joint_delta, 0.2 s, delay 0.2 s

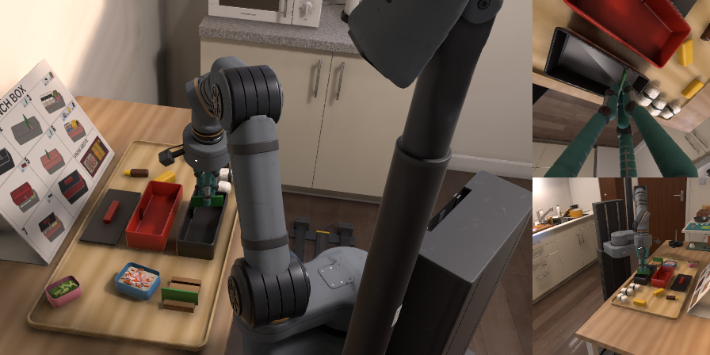R joints -67 96 23 102 -17 50 32, 478 -65 898, 15 -14 -98, 94 33 10, 9. Torso joints 666. Base. Camera -215 601 1672, 50 -63 -59, -75 -66 7

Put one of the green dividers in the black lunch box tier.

R497482519489456506682491 B500500500
